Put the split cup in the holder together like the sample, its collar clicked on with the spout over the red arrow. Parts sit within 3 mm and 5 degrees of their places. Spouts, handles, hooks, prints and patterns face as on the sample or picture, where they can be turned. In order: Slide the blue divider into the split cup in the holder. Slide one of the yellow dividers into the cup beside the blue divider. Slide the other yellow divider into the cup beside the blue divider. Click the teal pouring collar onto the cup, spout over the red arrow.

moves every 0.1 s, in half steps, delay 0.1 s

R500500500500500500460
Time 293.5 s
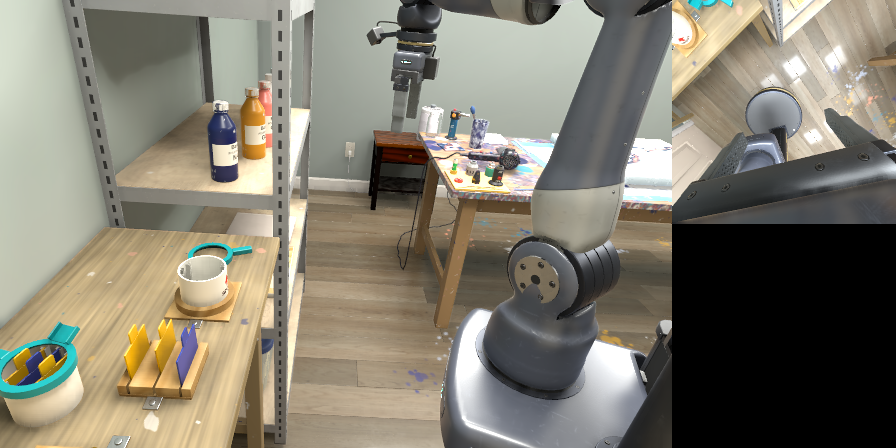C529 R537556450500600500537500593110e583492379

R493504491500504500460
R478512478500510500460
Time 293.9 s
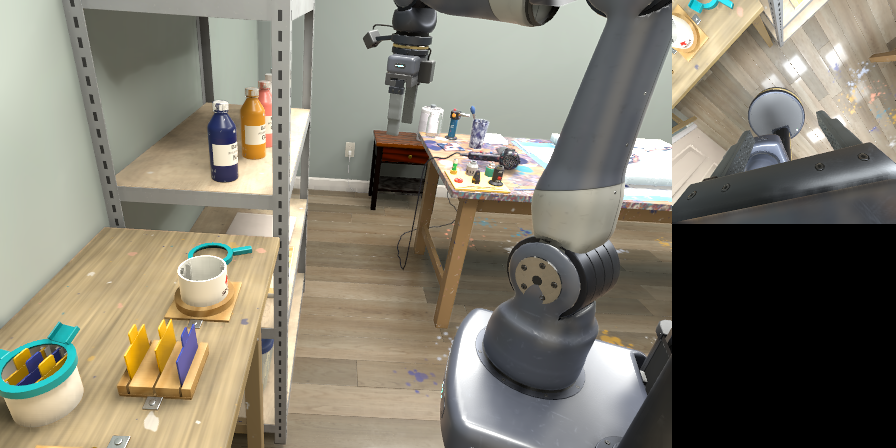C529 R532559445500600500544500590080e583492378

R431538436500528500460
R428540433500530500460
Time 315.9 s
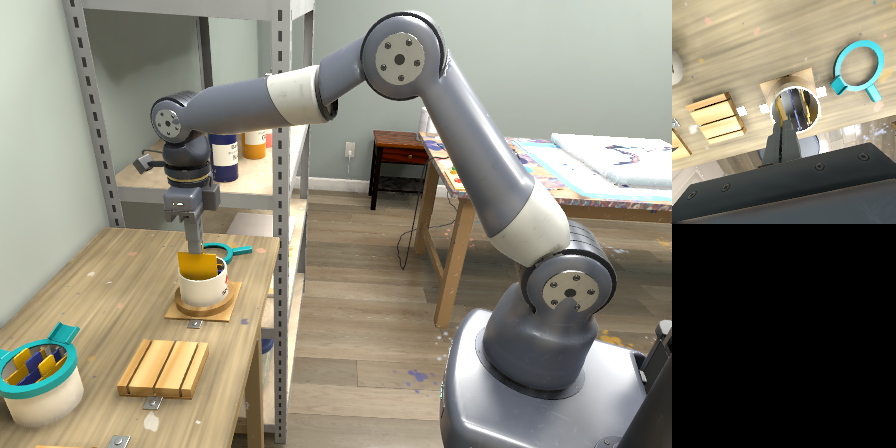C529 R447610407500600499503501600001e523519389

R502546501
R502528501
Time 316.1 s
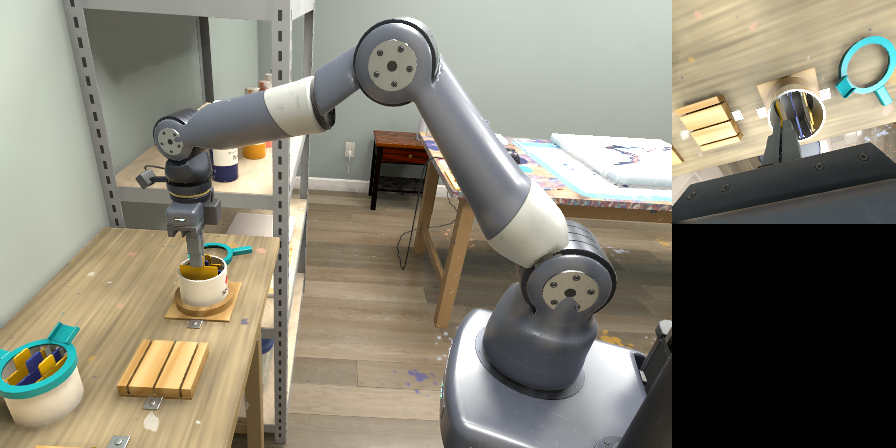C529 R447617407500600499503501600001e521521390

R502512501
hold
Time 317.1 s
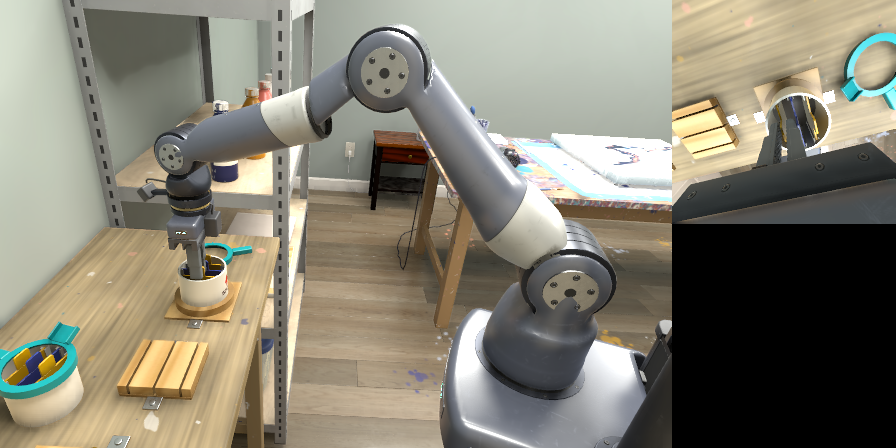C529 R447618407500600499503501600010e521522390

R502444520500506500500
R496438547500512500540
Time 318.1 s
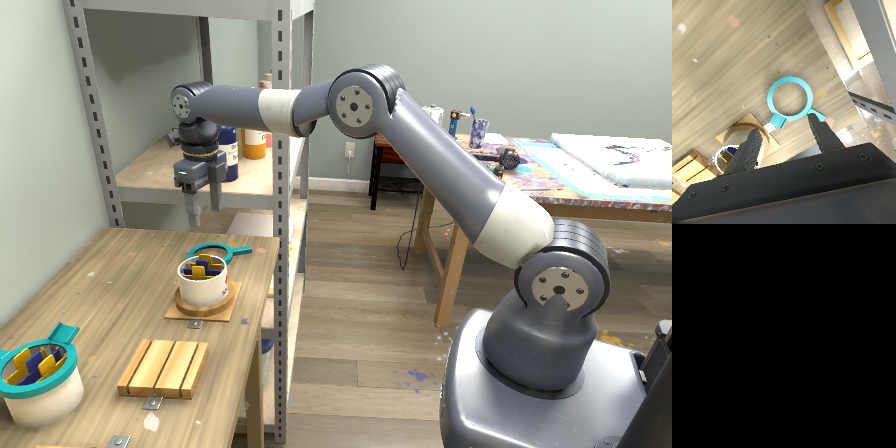C529 R440614448500600499537501593075e515540410

R499576510500504500535
R502558501
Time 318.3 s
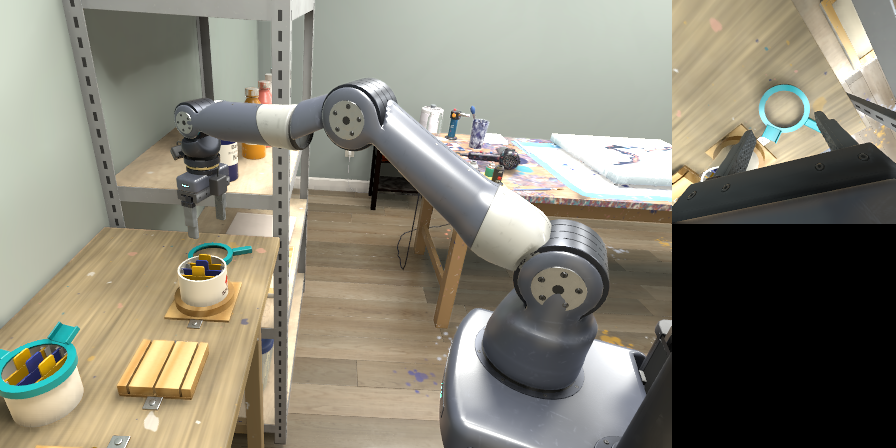C529 R440623450500600499539501592093e513544412

R503530499
R501510498
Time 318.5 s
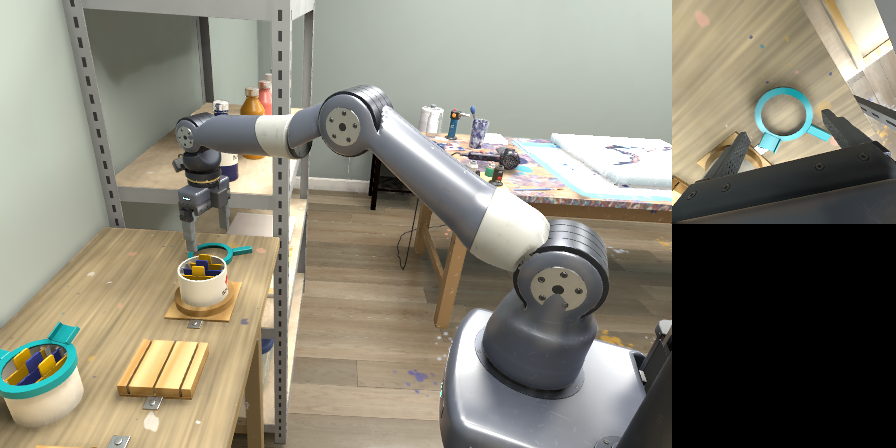C529 R440627450500600499539501592110e513545412

hold
hold
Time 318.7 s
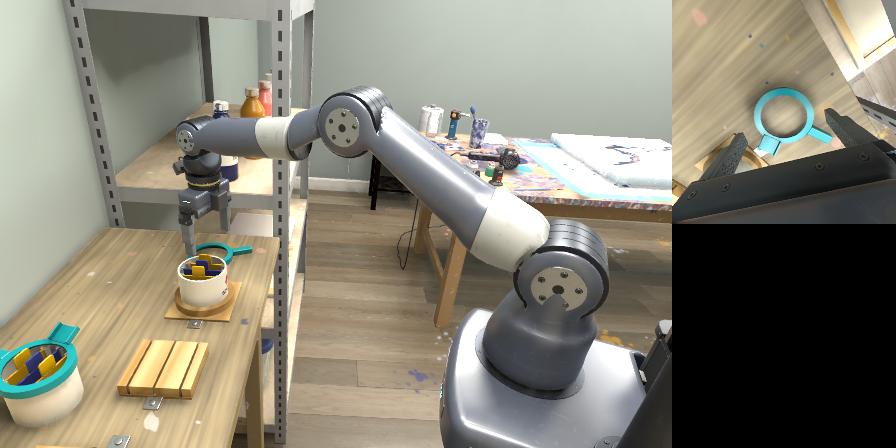C529 R440627449500600499539501592110e513545412

R502516501
R502536501
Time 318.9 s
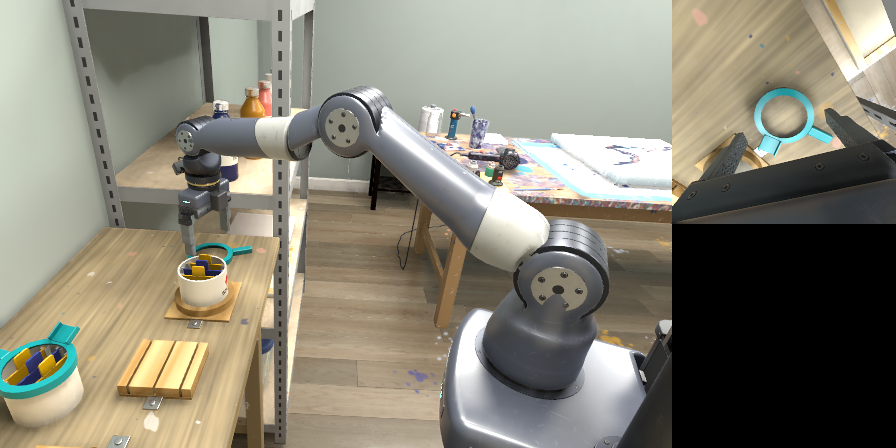C529 R440629449500600499539501592110e513546412

R503542499
R503536499
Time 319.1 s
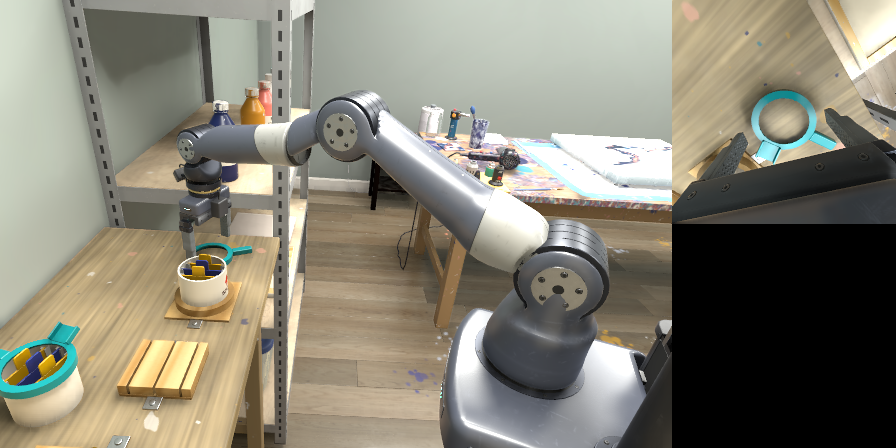C529 R440634449500600499539501592110e512548413

R502524501
R502514501502498501460
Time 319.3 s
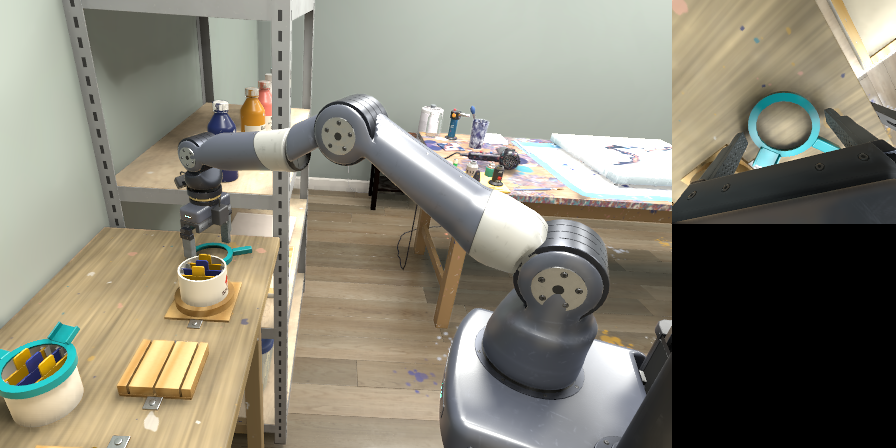C529 R440637449500600499539501592110e511549413

R503504499502498501460
R503500499500500500460
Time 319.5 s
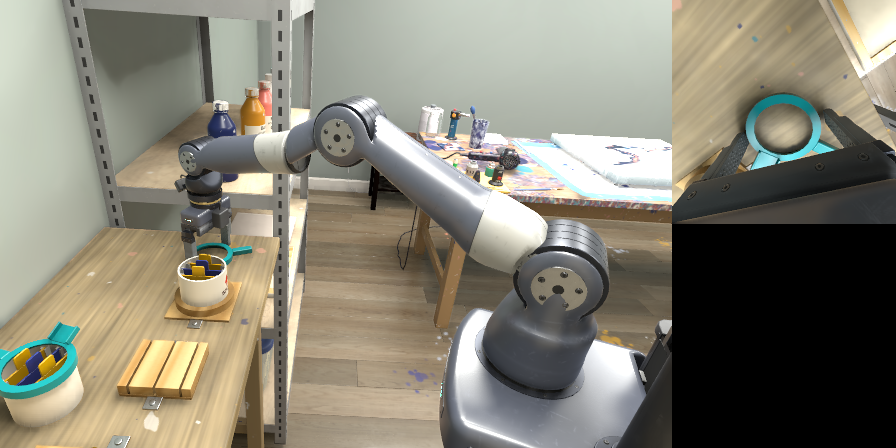C529 R440638449500600500538500592098e511549413

R502498501500500500460
R502498501500500500490
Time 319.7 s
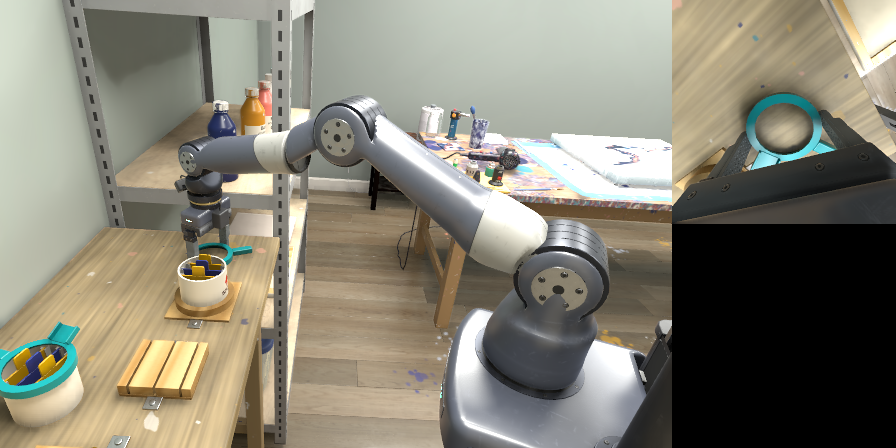C529 R440638449500600500538500592094e511549413

R503498499500500500490
R503494499500500500490
R501476498
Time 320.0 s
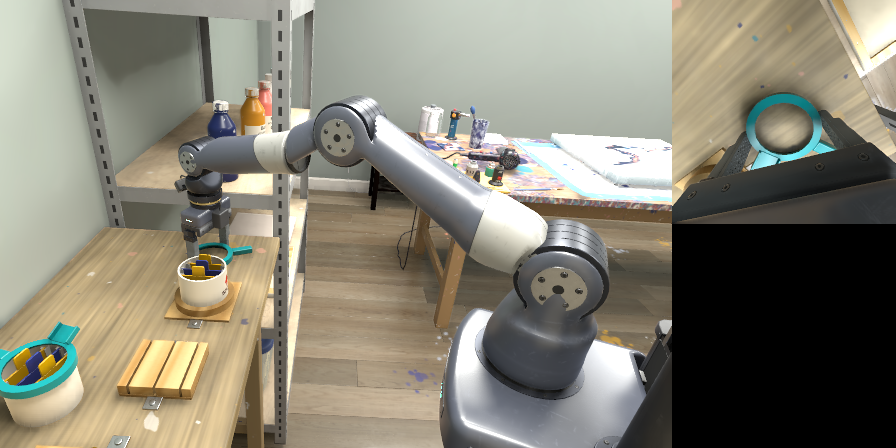C529 R440637449500600500538500592094e511549413

R501450498
R503420499
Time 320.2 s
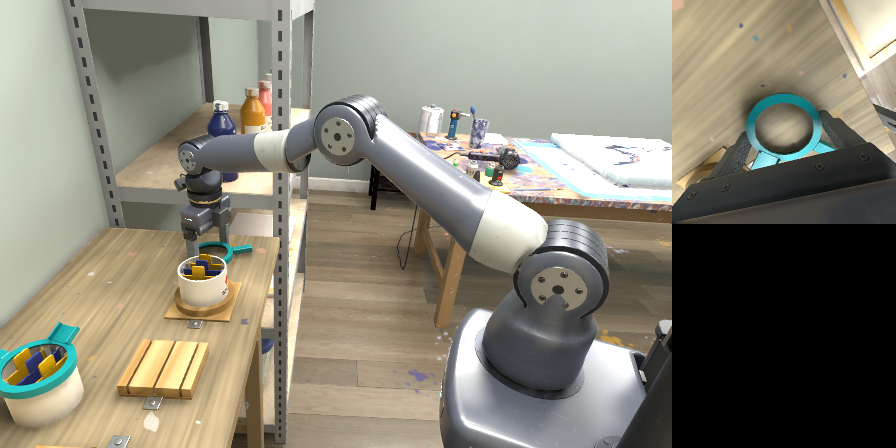C529 R440634449500600500538500592094e512547412

R504398495500496500500
R507400475500478500500
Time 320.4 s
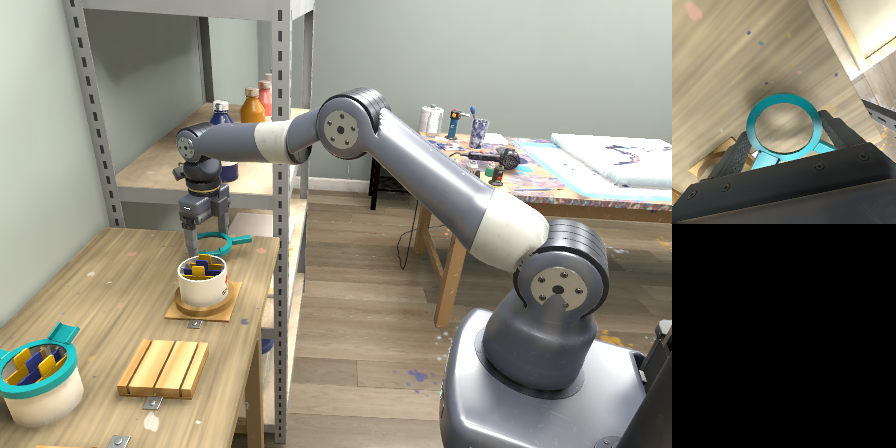C529 R440625449500600500538500593094e514542411

R511418451500458500500
R515452431500440500500
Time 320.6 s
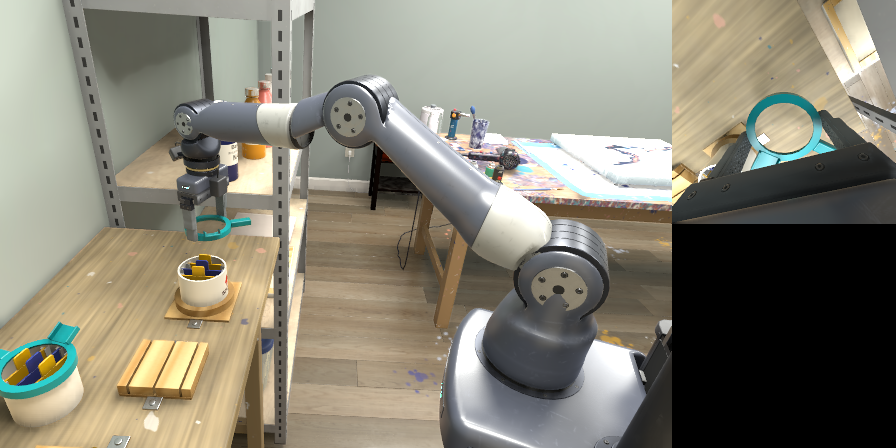C529 R441614446499600500527500596094e516535408

R516486423500430500500
R516502417498426499500
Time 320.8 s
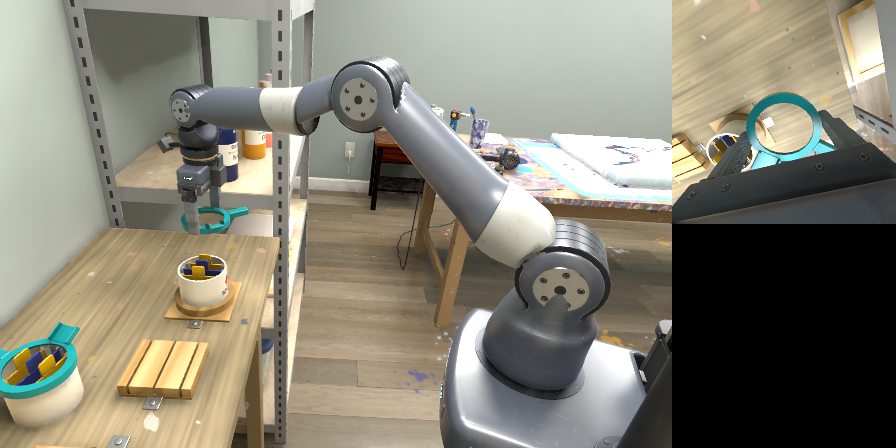C529 R442611438499600500503500600094e519529403

R516502419498428499500
R518502419500428500500
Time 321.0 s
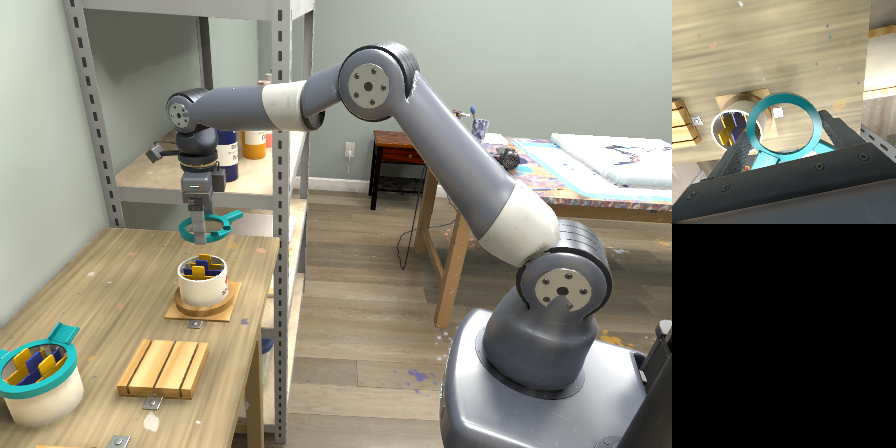C529 R444611429500600499475501597094e520525398

R516502423500432500500
R513502439500446500500
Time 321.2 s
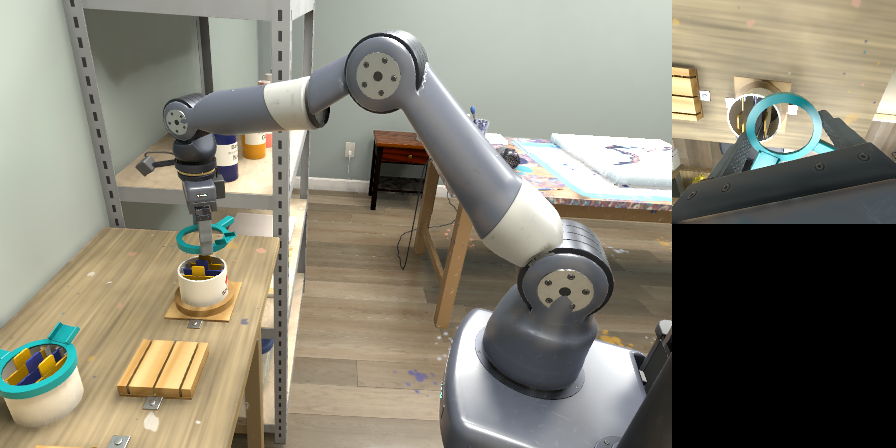C529 R446612420499600500450500587094e522522394

R509502461500464500500
R507500481500482500500
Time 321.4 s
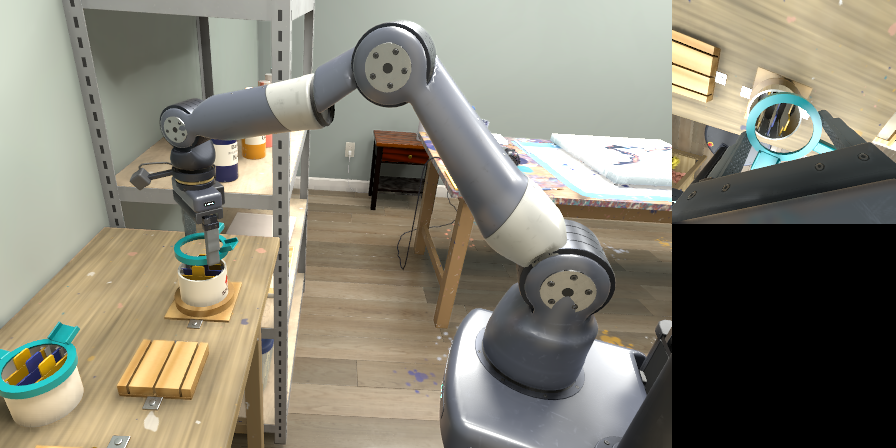C529 R447612414500600500435500576094e523520392

R503498492500494500500
R503498499
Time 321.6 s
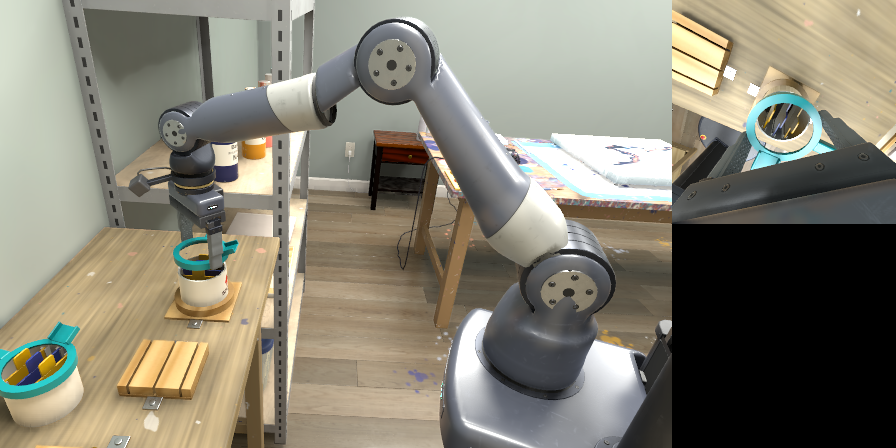C529 R447612412500600500431500573094e523520391

hold
hold
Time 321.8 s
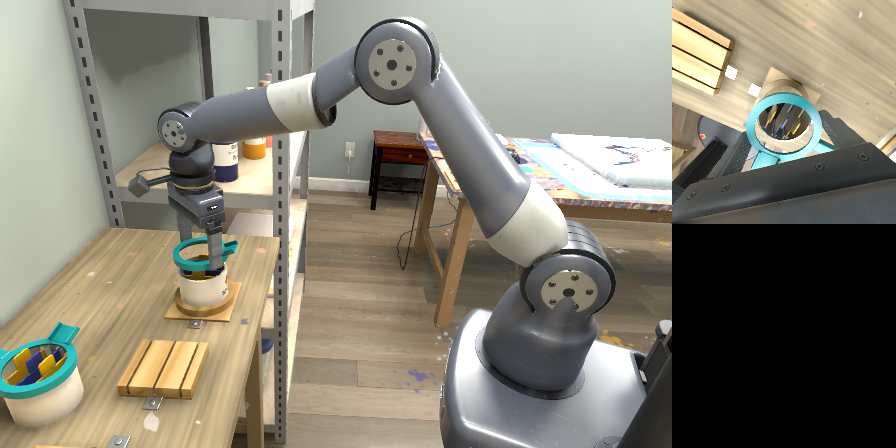C529 R447612412500600500431500573094e523520391

hold
R502514501
R502528501
R502530501
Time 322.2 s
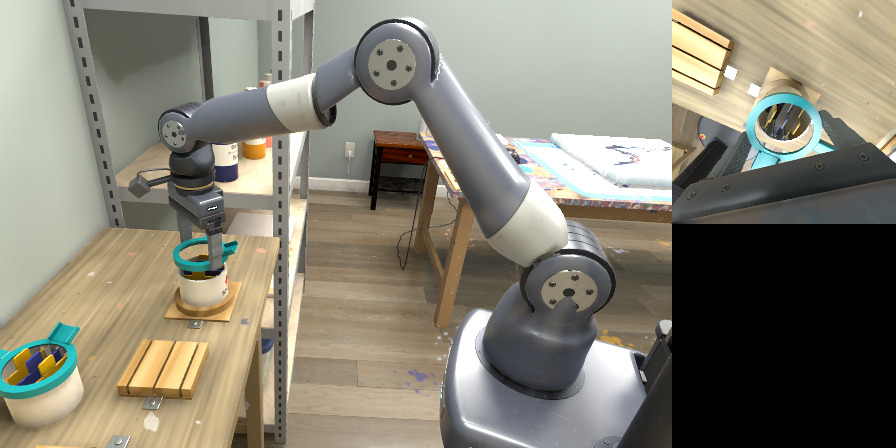C529 R447614412500600500431500573094e522521392

R502524501
R502520501
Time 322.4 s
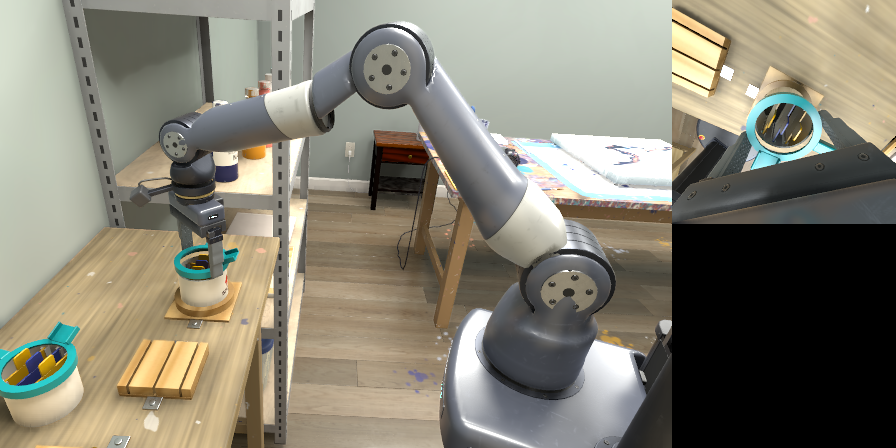C529 R447618412500600500431500573094e521522392

R502516501
R502508501
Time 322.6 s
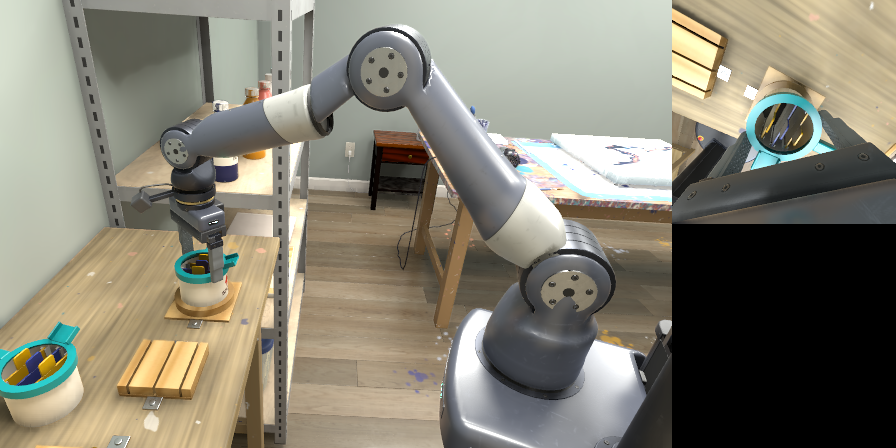C529 R447620412500600500431500573094e520523392

hold
hold
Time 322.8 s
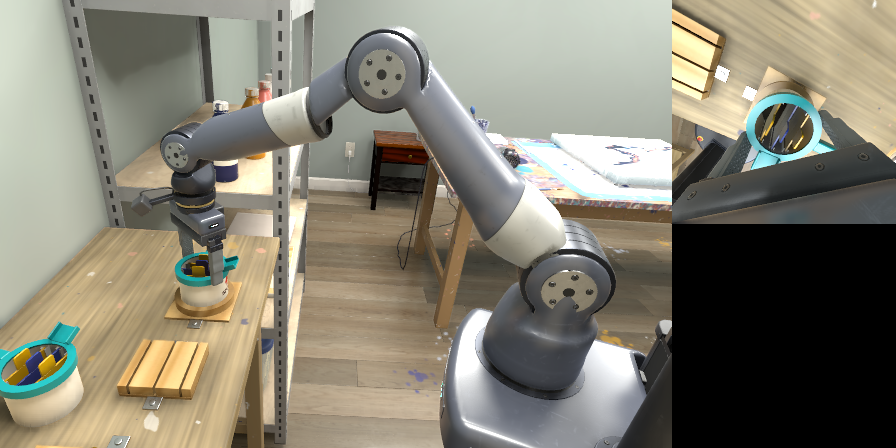C529 R447620412500600500431500573094e520523392

R502500501500500500510
R502500501500500500509
hold
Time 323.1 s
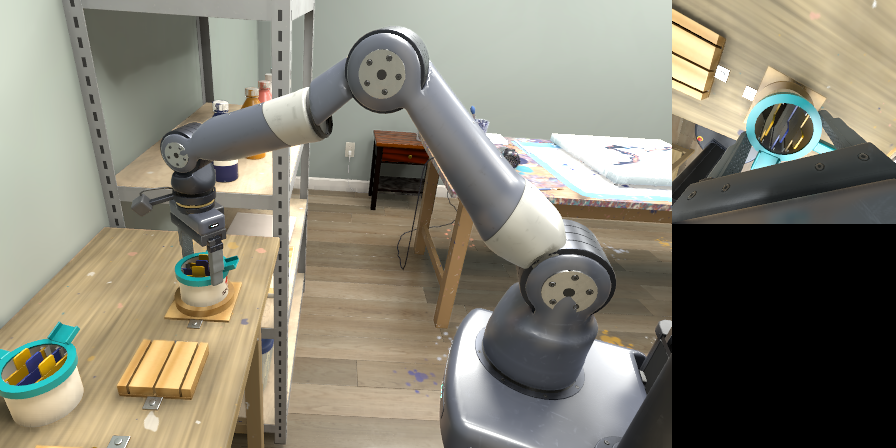C529 R447621412500600500431500573100e520523392

hold
R503494499
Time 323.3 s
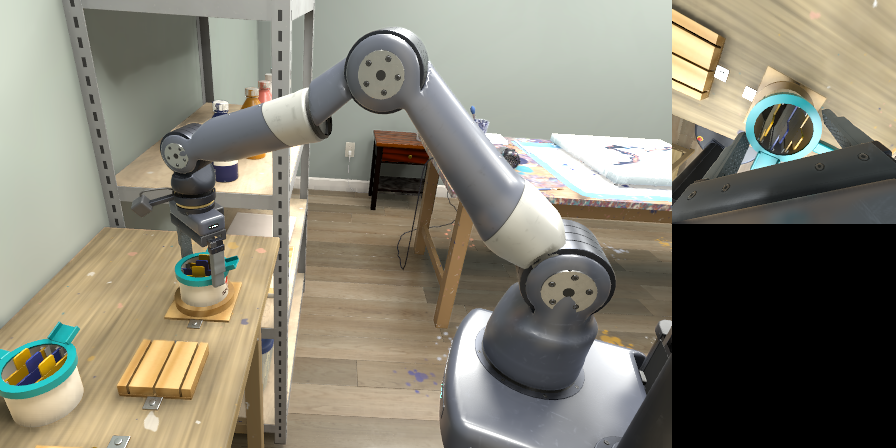C529 R447621412500600500431500573103e520523392

R503486499
R502482501
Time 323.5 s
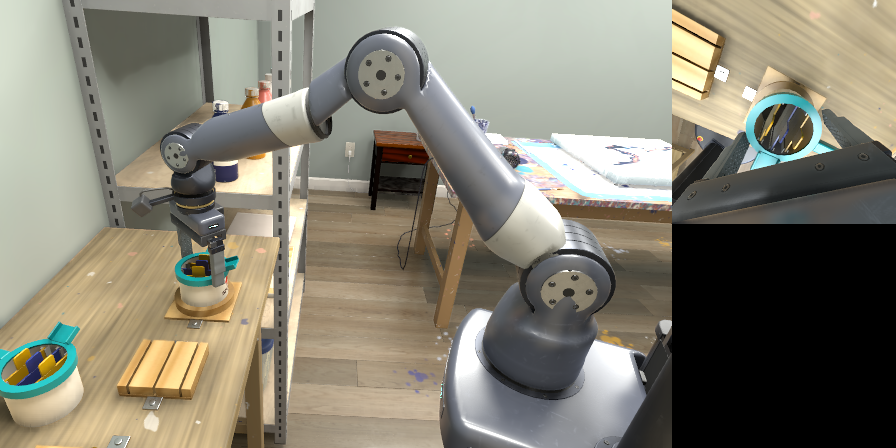C529 R447620412500600500431500573103e521523392

R504482501500502500500
R504486501
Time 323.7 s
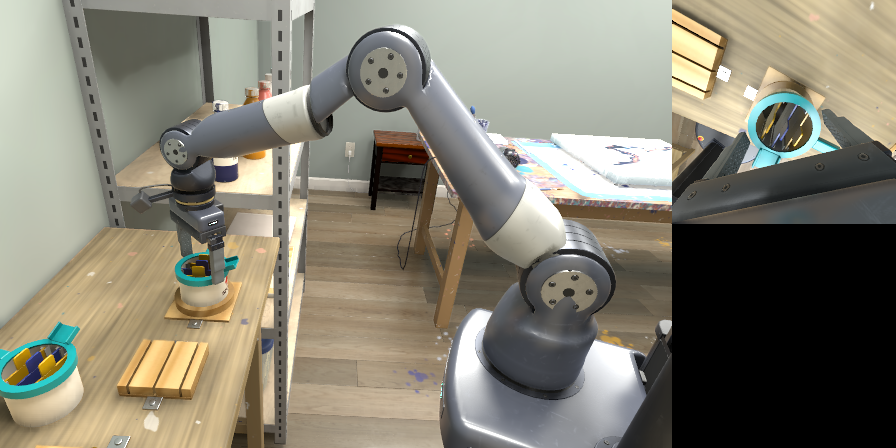C529 R447618412500600500432500573103e521522392

hold
R502496501
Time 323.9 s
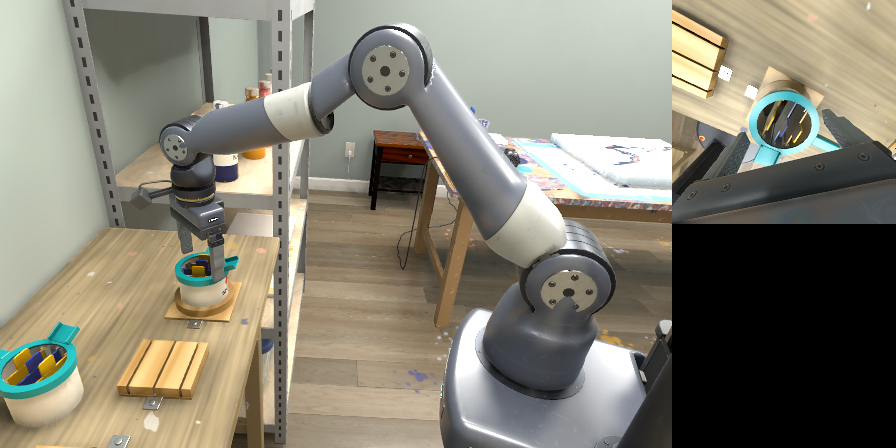C529 R447617412500600500432500573103e521522392

R502498501499500502478
hold
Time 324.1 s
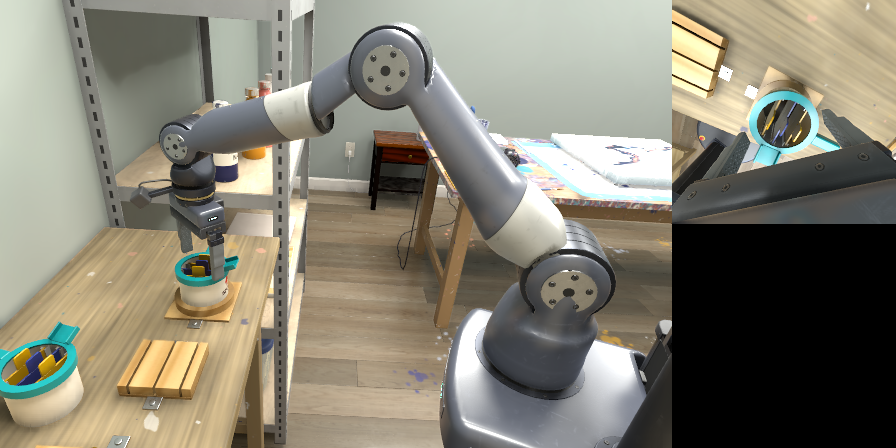C529 R447617412500600500432500573103e521521392

R502498501500500500500
hold
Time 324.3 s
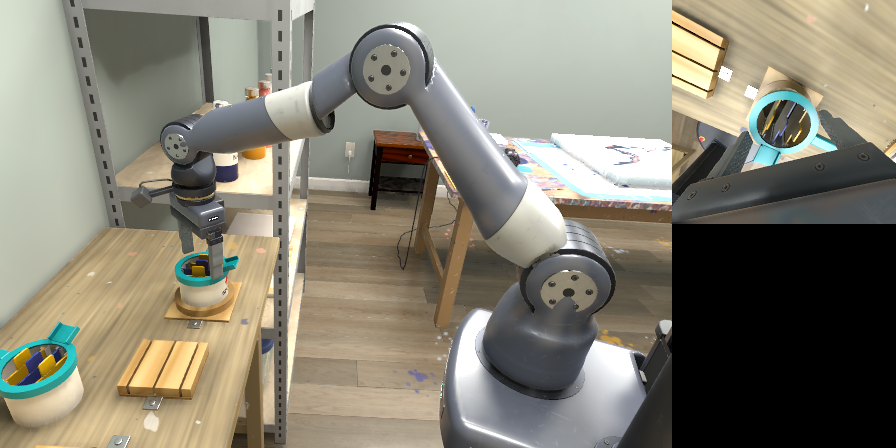C529 R447617412499600499432500573086e521522392

R503500499
R503508499
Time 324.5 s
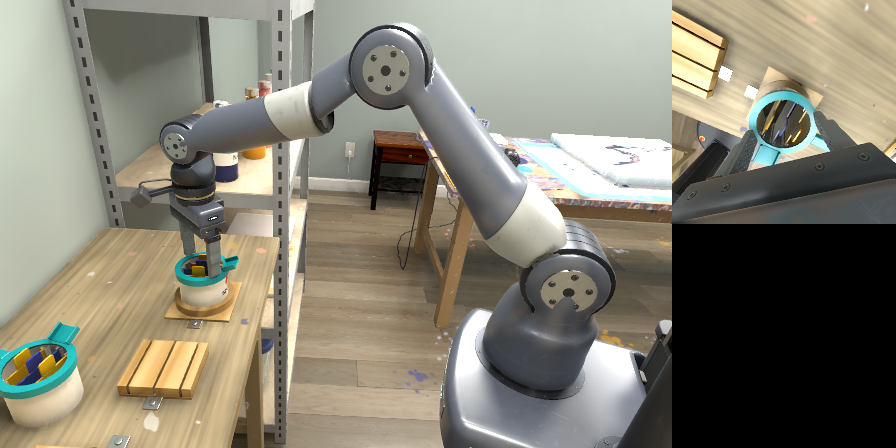C529 R447617412500600500432500573081e521522392

R502516501
R502520501
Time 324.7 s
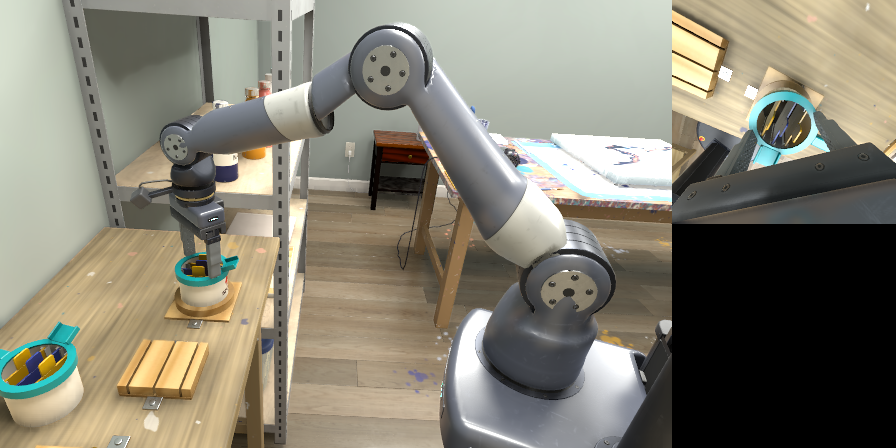C529 R447618412500600500432500573081e521522392

R502528501
R502536501
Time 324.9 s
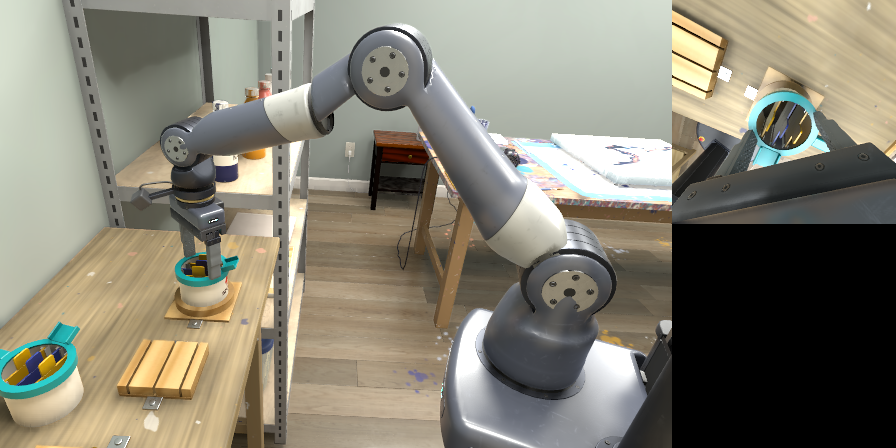C529 R447618412499600499432500573081e521522392

R502544501
R502546501
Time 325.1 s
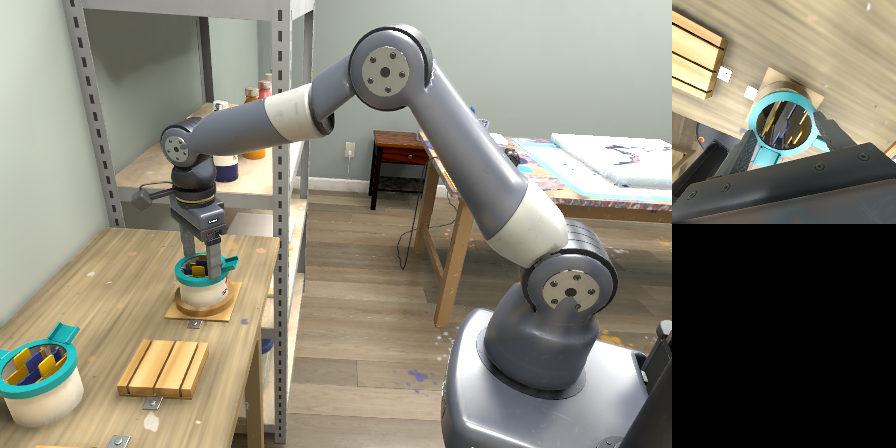C529 R447618412499600499432500573081e521522392

hold
hold
